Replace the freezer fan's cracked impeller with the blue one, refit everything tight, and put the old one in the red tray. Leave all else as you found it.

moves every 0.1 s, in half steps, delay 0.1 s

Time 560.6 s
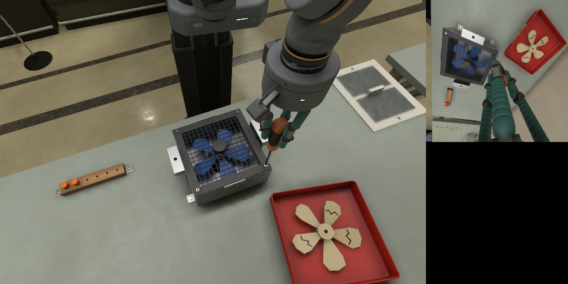C559 R529610319500600500600500497030e508510368

R500500500500482500500e457520487
R500500500500484500500e456528491
R499500504499488499500e460534495
R500500506500494497500
hold
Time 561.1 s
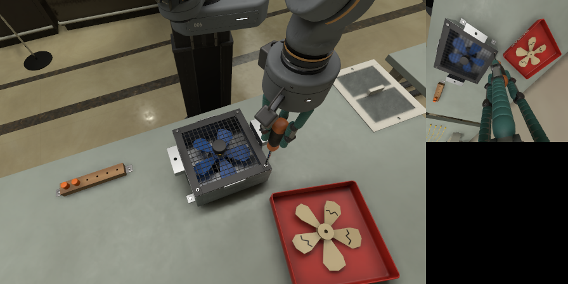C559 R529610319500600500600500509030e498517366

hold
R506502500501498501500
hold
R500500503
hold
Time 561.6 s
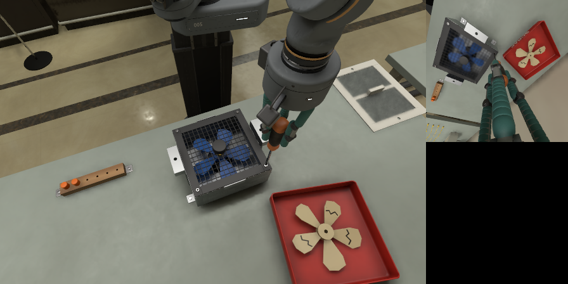C559 R530610319500600500599500511030e499517366

hold
hold
R501504501e497508497
R501506501503508500500e497514494
R500506503503550500500
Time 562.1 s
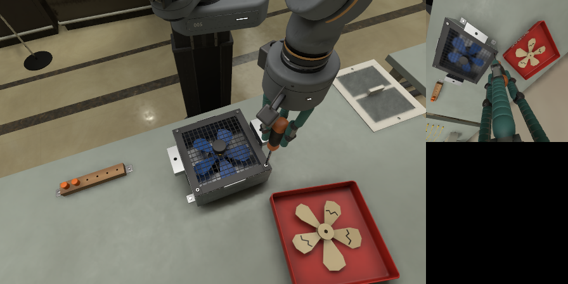C559 R530610319500600500600500508030e498518366

R499504501503594497500
R500504503503614497500
R501504501504618498500
R503504503503620500500
R503504503501620499500
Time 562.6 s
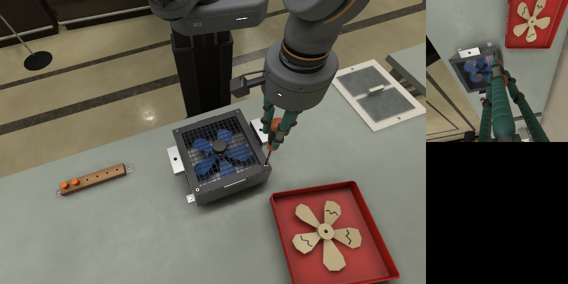C559 R529610319500600500562500422030e498517366

R500504503501620499500
R501504501503620497500e494508497
R501504501503618497500
R501504501503620497500
R501504501501620499500
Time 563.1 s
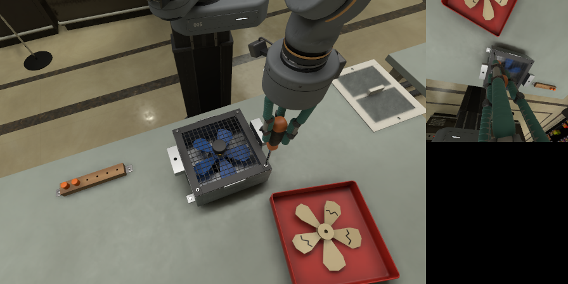C559 R529610320500600499459499409030e498518366

R503504500501620499500
R503504500501620499500
R501504501500620497500
R500504500500620497500
R501504499501620499500
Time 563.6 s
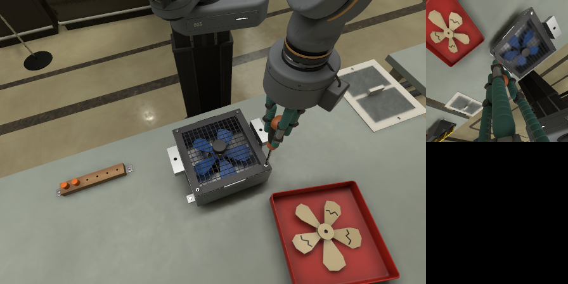C559 R530610320500600499400500495030e499517366

R501504499501620499500
R501504499501618499500
R500504500501618499500e498506496
R500504500501620499500
R500504500501620499500
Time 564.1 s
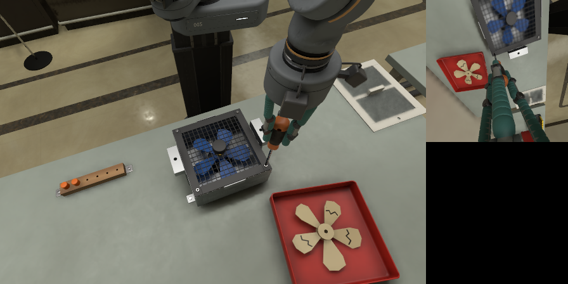C559 R530610319499600499450500586030e499517366

R500504500501620499500
R500504500503620500500
R500504500503620500500
R500504500501618499500
R499504501501612499500e496508496
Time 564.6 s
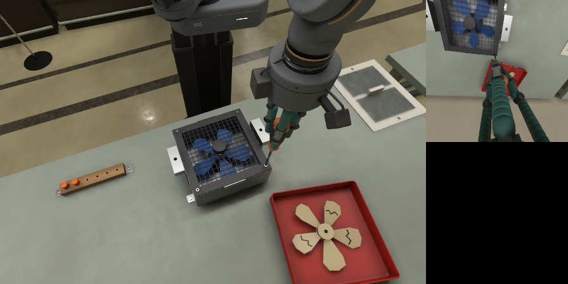C559 R530610319499600500554501584030e500517366

R499504501503572500500
hold
hold
hold
R500500500
R500496500503492500500
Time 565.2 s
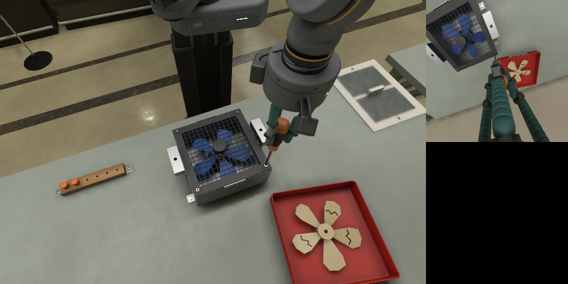C559 R530610319499600500577501564030e499518365

R500496500501452499500
R500498503500408500500
R501498501500386500500
R501498501500382500500
R500500500500382500500
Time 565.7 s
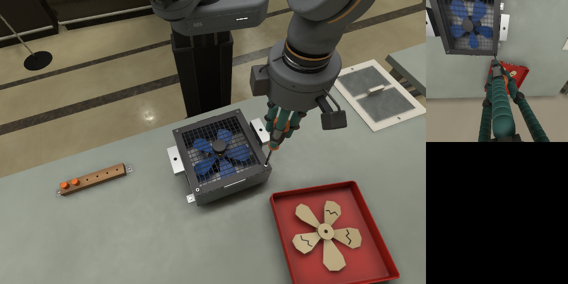C559 R530610319499600500520500598030e499517365

R501500501500382500500
R501500501500382500500
R501500501500382500500
R499500501500382500500
R499500501500382500500
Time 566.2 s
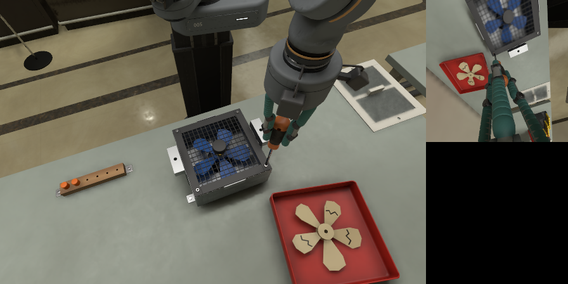C559 R530610320499600500422500563030e499517366

R499498501500382500500
R500498503500382500500
R499500501500382500500e494504500
R499500501500382500500
R497500500501382499500
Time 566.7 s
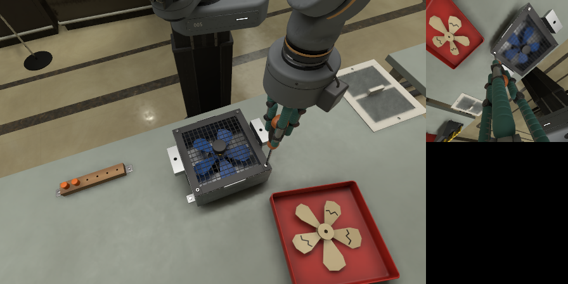C559 R530610320500600499408500460030e498517367

R500500500501382499500
R500500500500382500500
R501500501499380501500
R500502500500380500500
R499502499501382501500
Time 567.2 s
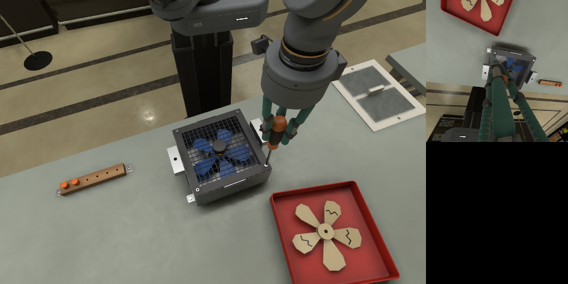C559 R530610320501600499494499400030e498517366

R499500499501382501500
R501500499500382500500
R500504500500382500500e497508497
R500508500500398500500
R500508500501478499500
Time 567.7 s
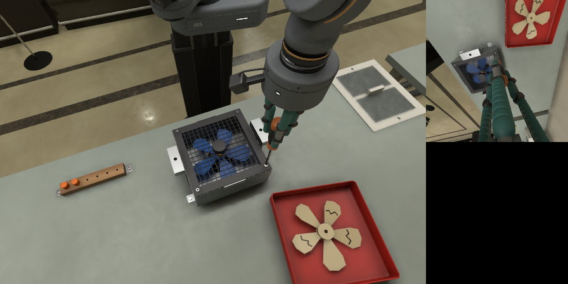C559 R529610319500600500585500448030e498518366

R500506503501566499500
R502506504503610500500
R503506503503620500500
R501504501503620497500
R500504503503620497500
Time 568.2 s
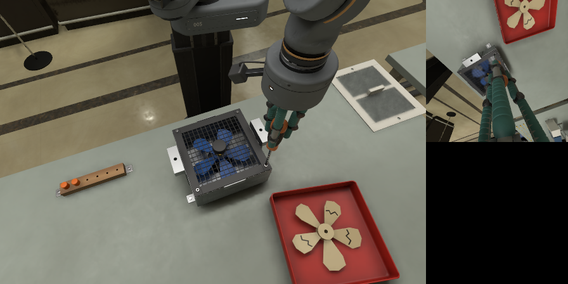C559 R530610320500600499534500406030e498517366

R500504503503620497500
R503504503501620499500e499508499
R504504501503620500500
R501504501501620499500
R501504501503622497500
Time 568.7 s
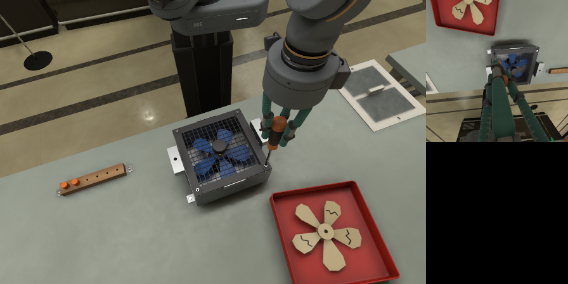C559 R530610320499600499432499427030e498518366

R503504500501620499500
R503504500501620499500
R503504500501620499500
R500504500501620499500
R500504500501620499500
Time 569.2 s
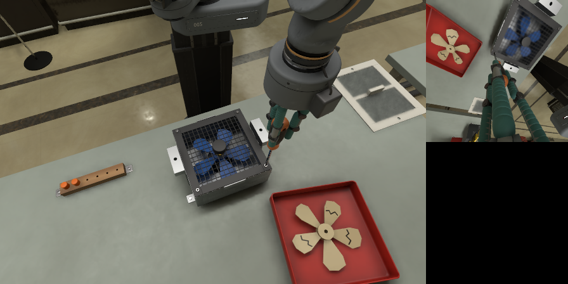C559 R530610320499600499404499527030e499517366

R500504500501620499500
R500504500501620499500e497506497
R500504500501620499500
R499504499501620499500
R499504499501620499500
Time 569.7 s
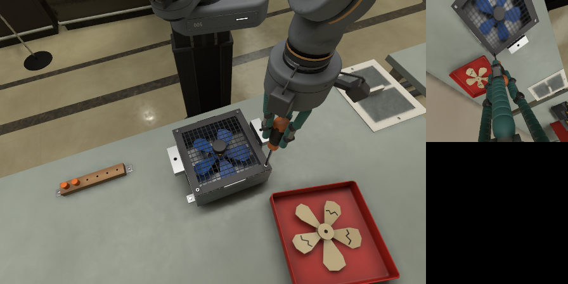C559 R530610319500600499480500598030e499518366

R500504500503622500500
R500504500503620500500
R499504501503612500500
R499504501501572499500
hold
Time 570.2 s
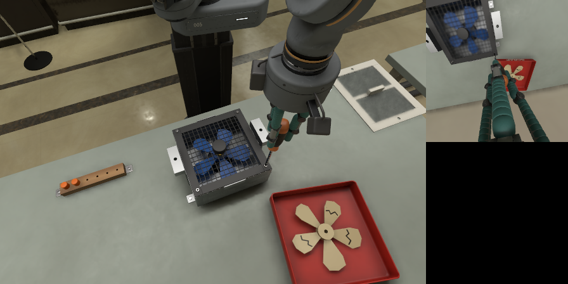C559 R530610319500600500574500567030e499517365

hold
R501504501503502500500
hold
hold
R501500501
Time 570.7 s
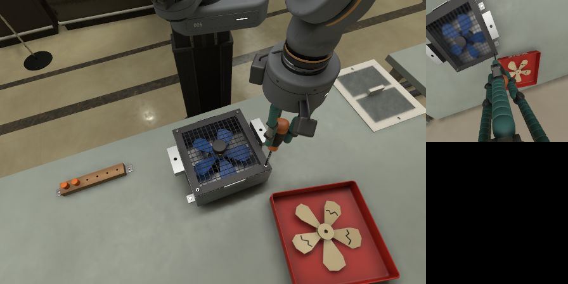C559 R530610319500600500578500563030e500517365

R501498501503492500500
R501496501501452499500e496504499
R500496503501408499500
R500498503501386499500
R501500501500382500500
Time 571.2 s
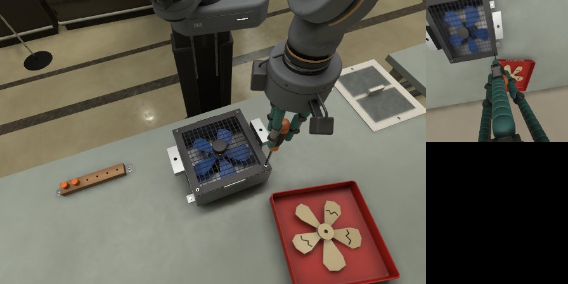C559 R530610319500600500542500591030e499517365

R501500501500382500500
R501500501500380500500
R501500501500382500500
R501500501500382500500
R501500501500382500500
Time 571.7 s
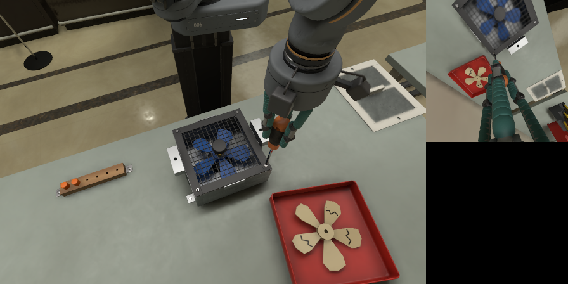C559 R530610320499600500439500579030e500517366

R499500501501380499500e490506502
R499500501501382499500
R497500503501382499500
R499500501501382499500
R500500500500382500500
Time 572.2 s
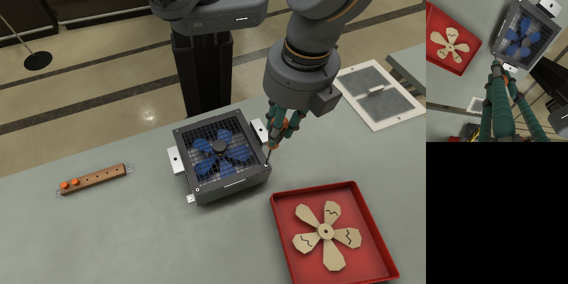C559 R530610320500600499402500481030e498517366

R500500500500382500500
R499500501501380499500
R499500501501382499500
R500500500500382500500
R500500500500382500500
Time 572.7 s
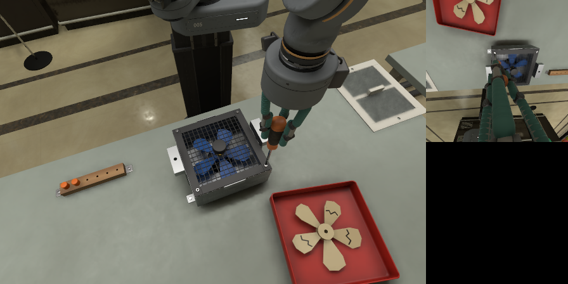C559 R529610320501600500472500404030e498517366

R500500500500382500500
R500500500500382500500
R501502499500380500500
R501504499501380499500
R501508499500398500500e498514493
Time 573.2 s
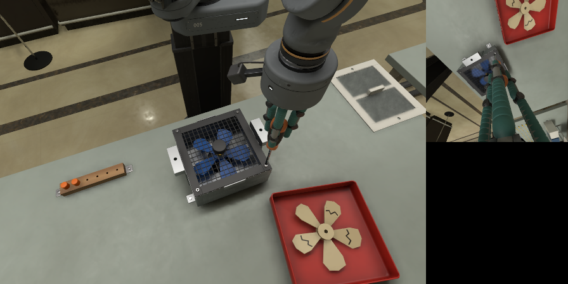C559 R529610319501600500573500432030e498517366

R501508501500478500500e497510497
R500506503501564499500
R500506503503608497500
R501506501504618498500
R500504503503620500500
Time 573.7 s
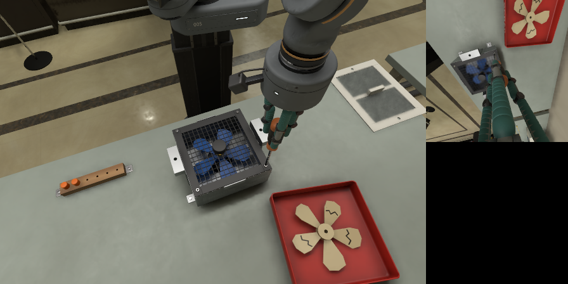C559 R529611319500600499555499417030e498518366

R502504504501618499500
R502504504501618499500
R503504503503618497500
R501504501503618497500
R501504501503618497500
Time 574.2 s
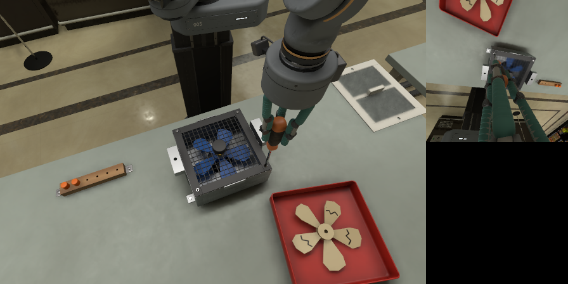C559 R529611320500600499452499412030e498517366

R504504501503618497500e498508496
R504504501501618499500
R503504500501618499500
R503504500503618497500
R501504499501620499500
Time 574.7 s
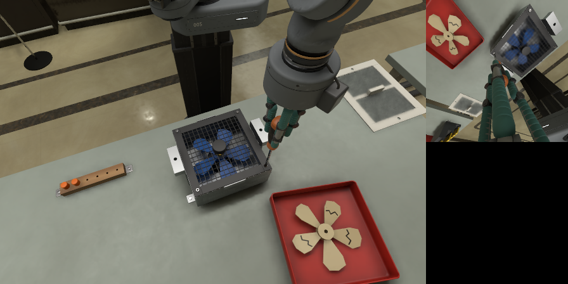C559 R530611320499600499400499500030e499518366

R501504501501610499500
R501504501501570499500
R501504501501528499500
hold
hold
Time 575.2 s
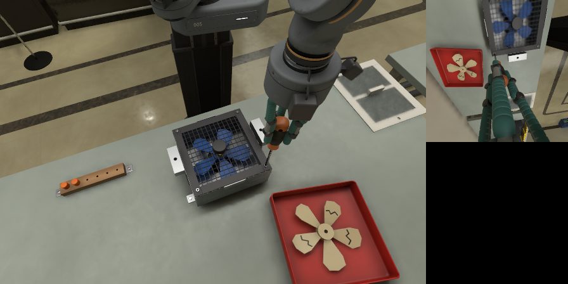C559 R530611320499600499420500560030e500517366

R500504500501544499500
R500504500501590499500
R500504500501608499500e497506497
R501504499501602499500
R500504500501566499500
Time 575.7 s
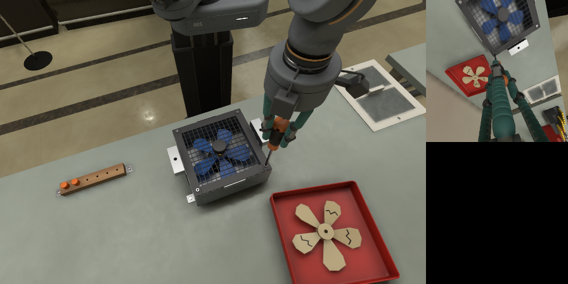C559 R530611319499600500467500594030e500518365

hold
hold
R500504500501504499500
hold
hold
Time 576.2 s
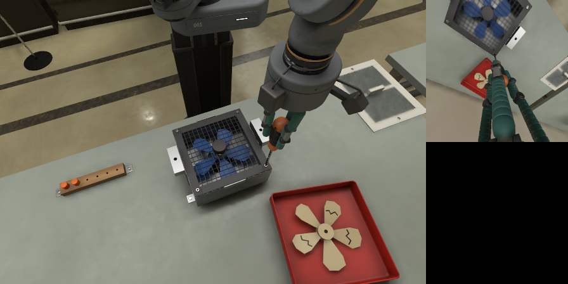C559 R530611319499600500486500599030e499518365

R500504500501528499500
R500504500501552499500
R500504500501562499500
R500504500501560499500
R500504500501540499500
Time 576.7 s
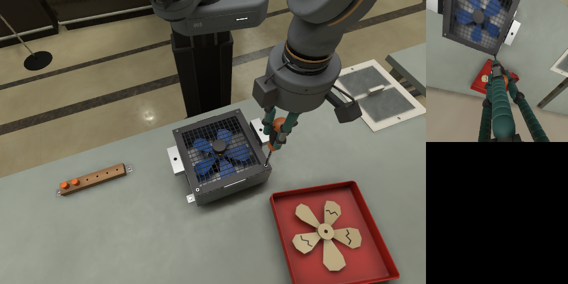C559 R530611319500600500519500598030e499518365

hold
hold
hold
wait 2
R501500501
R501492501
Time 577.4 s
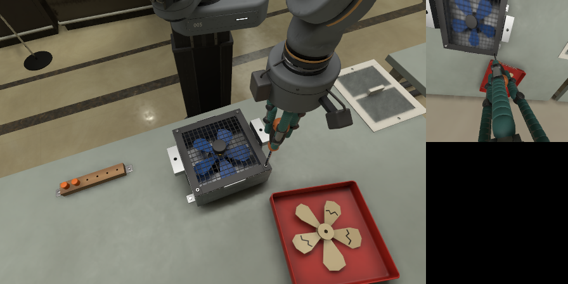C559 R530611319500600500530500595030e499517365

R500480500500498500500
R496458496500480500500
R488446489500456500500
R481460479500426500500
R475478471500402500500
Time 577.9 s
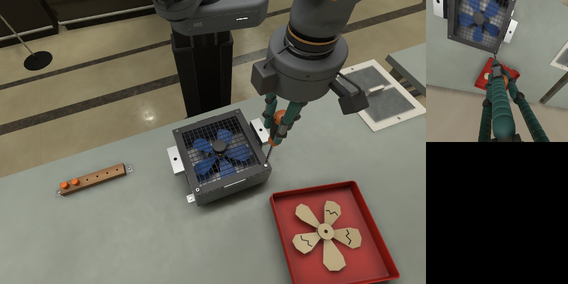C559 R528601317500600500499500600030e498516366

R472490471501390501500
R470496471500386500500
R472498471500386500500
R471500470500386500500
R471500470500384500500e484514482
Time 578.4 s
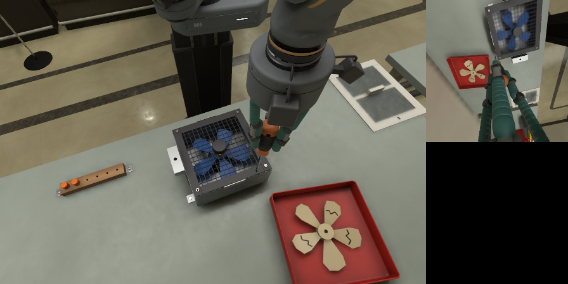C559 R520600309500600500413499550030e495518361

R471500470499386499500e483514483
R471502472499390499500e485512483
R473504474499400501500e490512485
R480504481499424501500
R487504488500450500500
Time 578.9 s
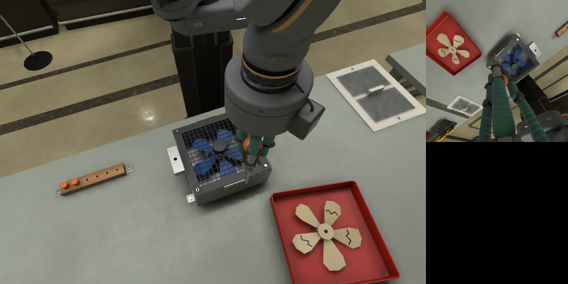C559 R513601302500600500408500461030e492521357

R494502494500476500500
R499500499500492500500
hold
hold
hold
R492500500500484500500
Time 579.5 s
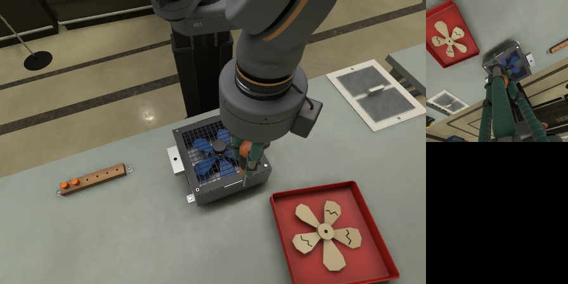C559 R512601301500600500413500451030e492521356

R482500502500462500500
R465500502500434500500
R452502504500408500500
R444502504500394500500
R444502504500388500500
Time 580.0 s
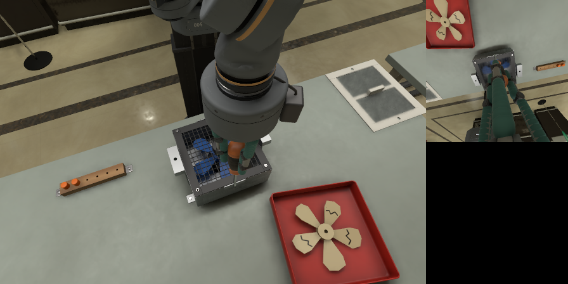C559 R504602302500600500453500412030e485520358

R444502504499384501500
R444502504500384503500
R445502505501388501500
R449502504501398501500
R462500502500422500500
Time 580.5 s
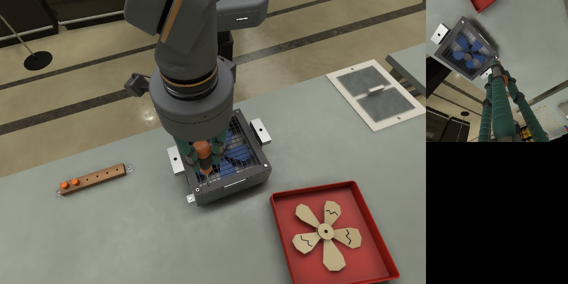C559 R489602303500600500552500415030e477519360

R475500501499448501500
R489500500499474501500
hold
R500500500500498500500
hold
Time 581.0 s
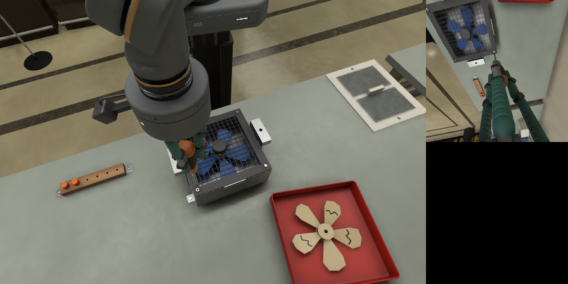C559 R484602303500600500577500437030e475518361

hold
hold
hold
R500510500
R501520499e496512496
R501524499
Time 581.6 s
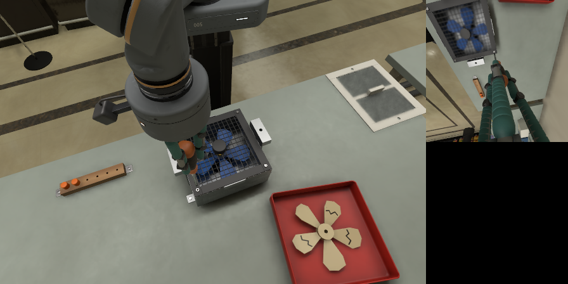C559 R484604303500600500577500437030e475519360

R499524499
R499520501
R500514500
R500510500
R500508500
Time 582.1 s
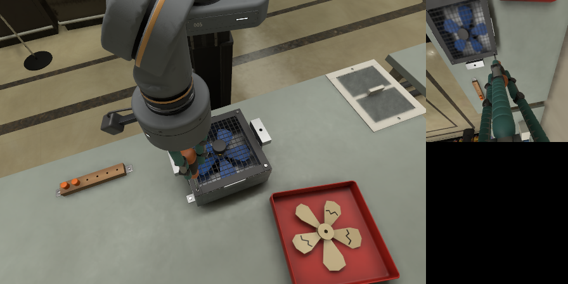C559 R484609303500600500577500437030e474521359

hold
hold
R500504500501548499500
R500504500501596499500
R501502501500616500500
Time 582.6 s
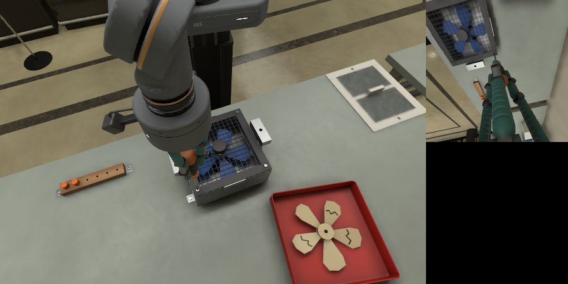C559 R484610303500600500561500421030e474521359

R501502501500616500500
R499502501501616499500
R499504501500618497500
R500504500501618499500e497502500
R501502501501616499500
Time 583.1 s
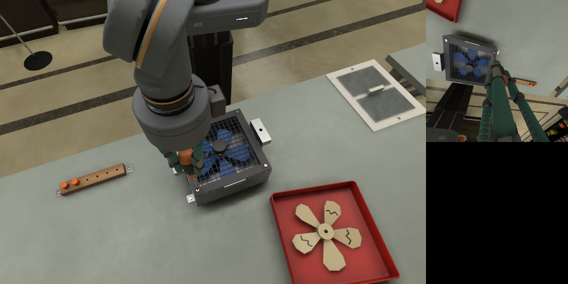C559 R484610303500600499459500409030e474520359

R501502501500616500500
R501502501500616500500
R501502501501618499500
R500502500501618499500
R501502501501616499500e500504497
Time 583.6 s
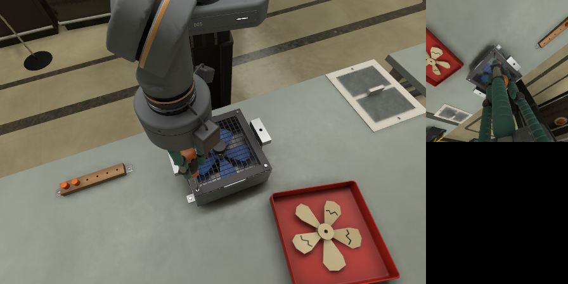C559 R484610304500600499400500493030e475519359

R503502500500616500500
R501502501500616500500
R501502499501616499500
R501502499501618499500
R501500499501616499500
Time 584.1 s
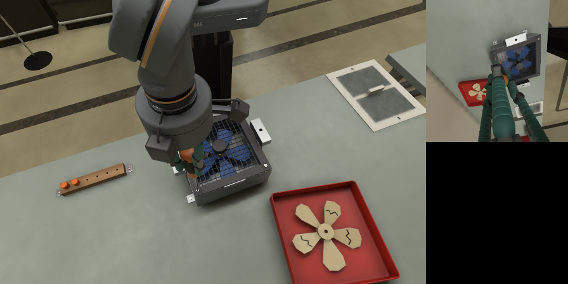C559 R485610303500600500447500585030e476519359

R501502501500616500500
R500502500500616500500
R501502499501616499500e498504496
R500500497501616499500
R500502500501616499500
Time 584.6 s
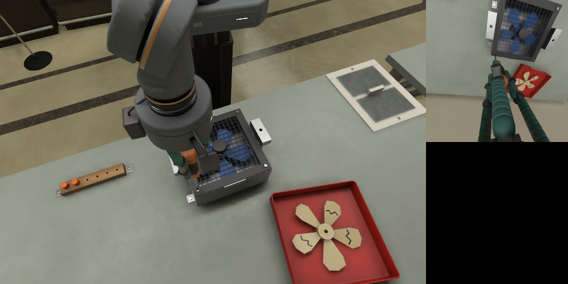C559 R485610303500600500550500587030e477519359

R500502500500616500500
R500502500500616500500
R500500500501608499500
R500500500501570499500
hold
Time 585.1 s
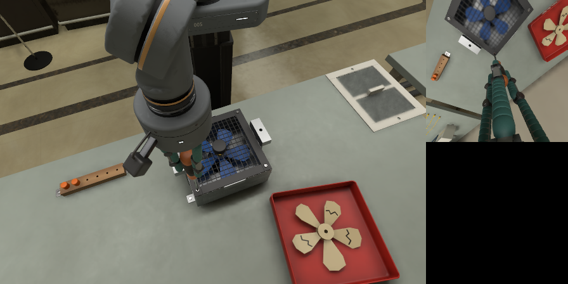C559 R484610303500600500600500504030e478517359

hold
hold
hold
R500498500
R500496500501492499500
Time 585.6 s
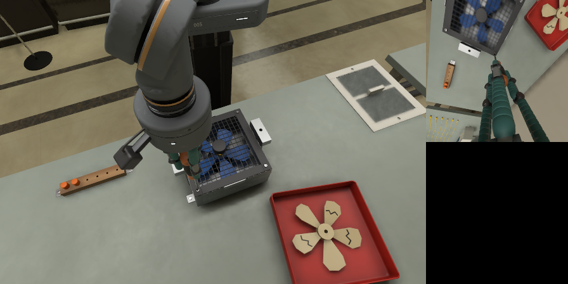C559 R485610303500600500600500499030e478517359

R501496501500452500500
R501498501500408500500
R501498501500386500500e492508500
R500500500500384500500
R499500501500382500500
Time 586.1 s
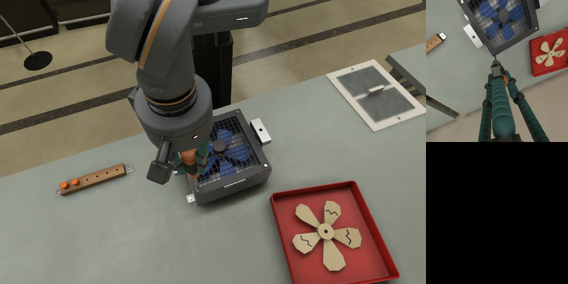C559 R485609303500600500572500570030e477518359

R499500501500382500500
R501500501500382500500
R501500501500382500500
R499500501500382500500
R499500501501382499500
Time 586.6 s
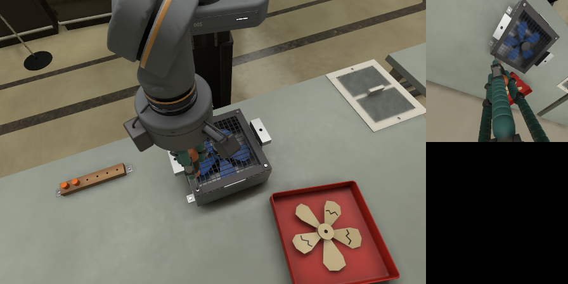C559 R485610303500600500471500596030e476518359

R499500501501382499500
R499500501500382500500
R499500501500382500500
R500498500500382500500e494508500
R500500500500380500500
